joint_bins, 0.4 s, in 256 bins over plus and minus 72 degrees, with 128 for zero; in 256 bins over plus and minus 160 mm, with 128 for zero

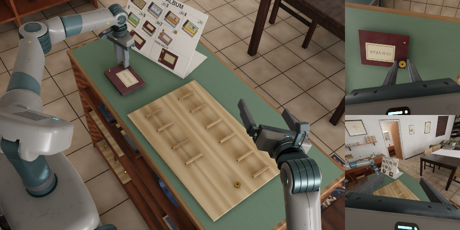R joints 66 47 -31 116 -92 60 20, 643 -138 409, 52 80 -29, 76 -59 -28, 128. L joints 86 65 -91 72 -90 84 -161, 622 604 37, 0 0 -100, -21 98 0, 33. Torso joints 683. Camera 43 -453 1159, 40 47 -78, 79 -62 3

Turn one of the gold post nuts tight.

128 128 128 128 128 128 128 255 126 128 131 128 127 129 212 65 128
